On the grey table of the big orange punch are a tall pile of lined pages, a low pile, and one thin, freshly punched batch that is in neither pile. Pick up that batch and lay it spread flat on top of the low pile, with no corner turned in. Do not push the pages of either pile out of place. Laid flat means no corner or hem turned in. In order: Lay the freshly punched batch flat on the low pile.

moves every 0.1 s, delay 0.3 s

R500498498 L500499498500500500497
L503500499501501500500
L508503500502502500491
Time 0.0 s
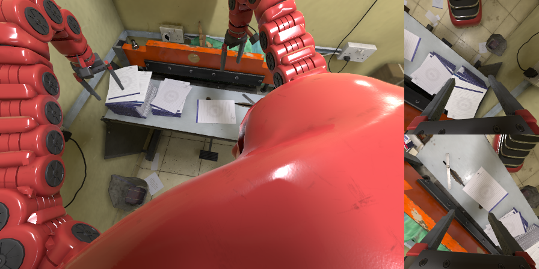C564 R533623393500600500418500443080e552559348 L414617348500600500418500443080e418554300

L519509503503505499500
L532516506505508499490
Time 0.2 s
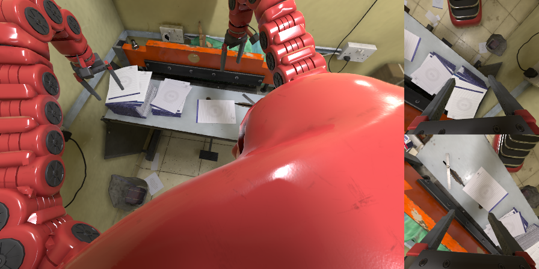C564 R533623393500600500418500443080e552559348 L414617348500600500418500443079e418554300

L546522509507512498500
L557528512509514498491
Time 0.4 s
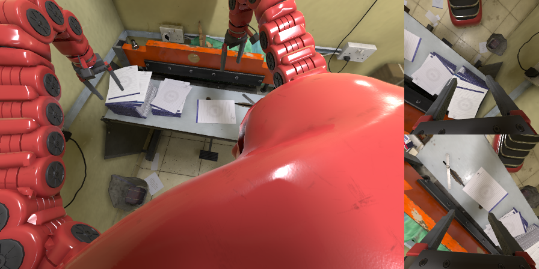C564 R533623393500600500418500443080e552559348 L415618349500600501417500444070e419555299

L564530513509515498500
L565530514510516498491
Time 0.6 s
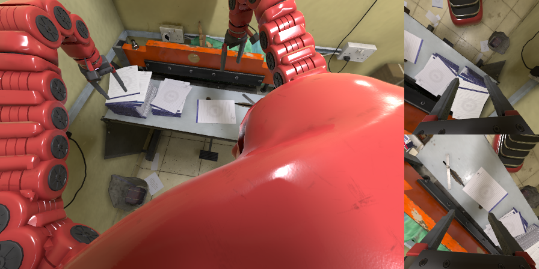C564 R533622393500600500418500443080e552559348 L420620350500600503415502447060e420557299

Re497500502 L560526513509515498500e532530499
L549521510507512498500e533538502
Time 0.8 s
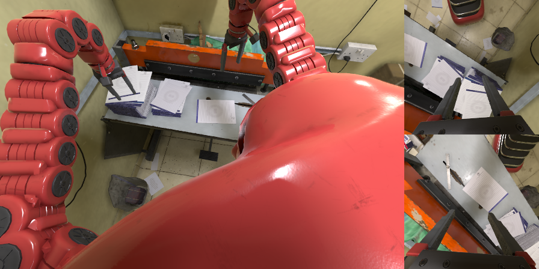C564 R533622393500600500418500443080e552559348 L428625352502600507411504454051e424562298

L538517509506509499500e535542504
L530514507505507499500e536541504
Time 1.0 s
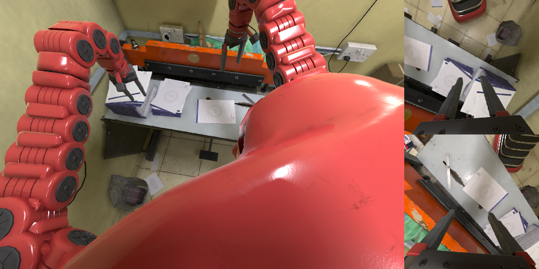C564 R533622393500600500418500443080e552559348 L438630354503599511408507462042e429566298

L529515505504506499491e536536504
L537519506504508499500e542535504
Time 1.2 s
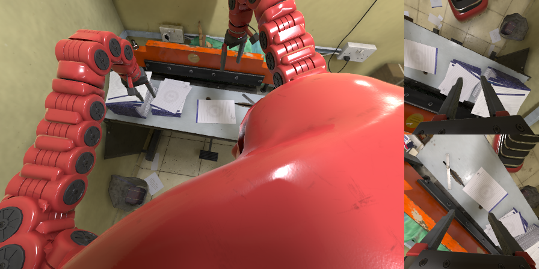C564 R533623393500600500418500443080e552560348 L445633356504599514406509468042e433571298

L547524509505511500490e548534504
L558530512506514500500e553535503
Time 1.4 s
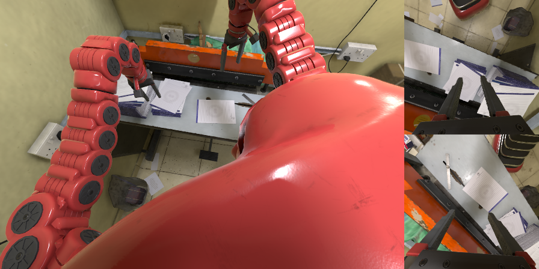C564 R533623393500600500418500443080e552560348 L450635358505598517404510472035e439577298

R500499499 L564532513507515501491e557535503
L566532514508515501500e557535503
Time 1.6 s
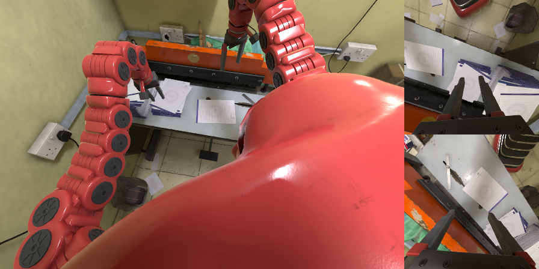C564 R533622393500600500418500443080e552560348 L455638359507598518404511476026e444582299

L566532514507515502494e557535503
L564532513507515503500e549529503
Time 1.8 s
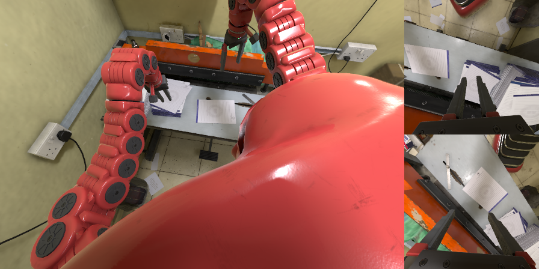C564 R533623393500600500418500443080e552560348 L464643361508598520402512484016e452587299

L564531514507515503494
L564530515508515503500
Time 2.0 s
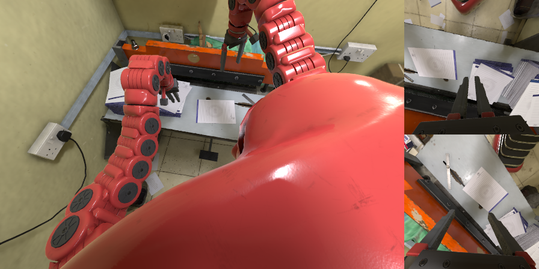C564 R533623393500600500418500443080e551560348 L474648364510597523401512492007e461592300

L564530514508516503500
L566531514508516503500
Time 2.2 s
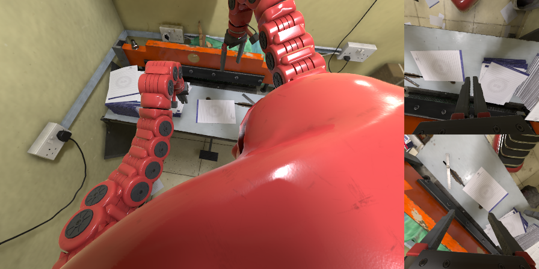C564 R533623393500600500418500443080e551560348 L483653366510596525401511500000e469597301

L566531515508516503500
L564529514508516503500
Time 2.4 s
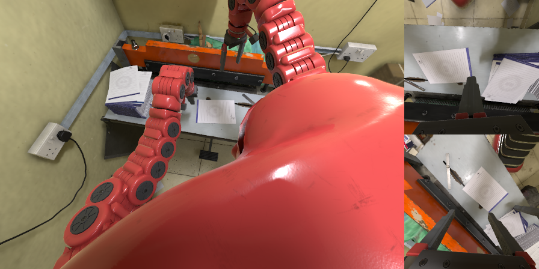C564 R533623393500600500418500443080e551560348 L493658368511596527401509508000e473600301

L558528512507515503500
L546520510506512502500
